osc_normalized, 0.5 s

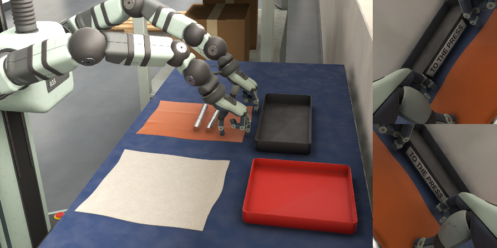R 687 -88 12, 0 0 -100, 99 12 0, 36, tips 13 6 104, 13 72 105, 5 37 62, -8 34 56. L 694 75 12, 0 0 -100, -99 17 0, 36, tips 13 -6 104, 12 -72 106, 5 -36 62, -8 -34 55. Base. Camera 858 -1255 606, -23 87 -43, 97 23 -4

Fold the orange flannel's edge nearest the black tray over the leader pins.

[-0.024, -0.001, -0.002, 0.000, 0.000, 0.000, 0.54, 0.000, 0.013, 0.000, -0.002, -0.015, -0.001, 0.000, 0.000, 0.000, 0.000, 0.000, 0.000, -0.029, 0.000, -0.002, 0.000, 0.000, 0.000, 0.60, -0.001, -0.017, -0.001, -0.001, 0.043, -0.006, 0.000, 0.000, 0.000, 0.000, 0.000, 0.000, 0.000, 0.000, 0.000]
